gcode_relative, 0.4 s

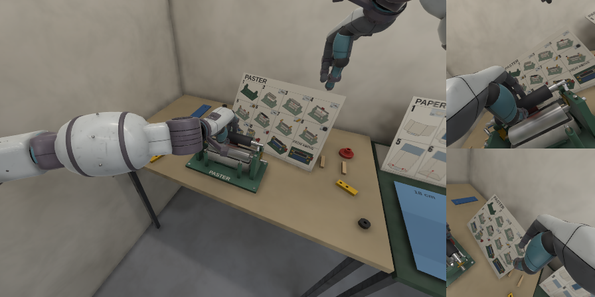R 776 -201 1166, -1 0 -100, 100 -1 -1, 15, tips 21 33 153, 23 83 155, 9 54 93. L 772 67 953, 48 -17 -86, -82 26 -51, 27, tips 22 -34 153, 34 -82 155, 9 -82 154. Base. Head 8 41. Camera 233 12 1355, 75 11 -66, 14 -99 0

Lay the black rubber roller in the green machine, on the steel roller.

T1 G91 G1 X0.0 Y0.0 Z0.0 A0.0 B0.0 C0.0 S15.4
T2 G91 G1 X-1.8 Y-0.4 Z-10.1 A0.1 B-0.4 C0.5 S12.4
